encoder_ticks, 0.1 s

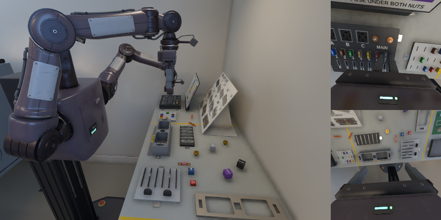R joints 166 -13 -139 70 -21 91 -159, 437 80 355, 0 0 -100, 0 -100 0, 110. L joints -16 125 -11 84 -63 35 95, 406 596 56, 0 1 -100, 1 -100 -1, 14. Torso joints 623. Base. Camera 480 -571 536, -9 90 -43, 100 9 -2
3938,1900,468,2847,1804,3081,243,110,1861,3469,1926,2999,1330,2451,3127,14,623,0,0,2048

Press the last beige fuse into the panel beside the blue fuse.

3938,1901,469,2849,1804,3081,243,110,1905,3474,1935,3060,1305,2433,3163,14,623,0,0,2048
